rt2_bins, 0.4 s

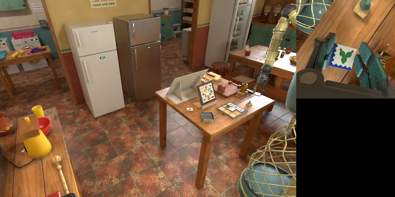R 458 -236 90, -8 39 -92, 98 21 0, 51. Base. Camera -76 1477 1001, 68 -51 -53, -62 -78 -5

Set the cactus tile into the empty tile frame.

0 128 150 147 128 126 200 161 128 128 128
